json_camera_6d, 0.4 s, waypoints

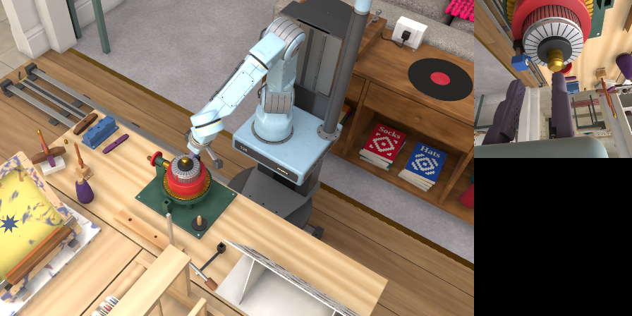R -138 -12 1536, -29 46 84, -57 62 -53, 32. Base. Camera 1423, 4 -63 -77
{"arm": {"position": [-0.138, -0.012, 1.536], "rotation": [0.768, 0.635, -0.080, -0.571, 0.623, -0.534], "gripper": 0.032}, "base": [0.000, 0.000, 0.000]}

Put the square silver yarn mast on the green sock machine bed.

{"arm": {"position": [-0.182, 0.082, 1.416], "rotation": [0.827, 0.402, -0.393, -0.561, 0.625, -0.542], "gripper": 0.032}, "base": [0.000, 0.000, 0.000]}
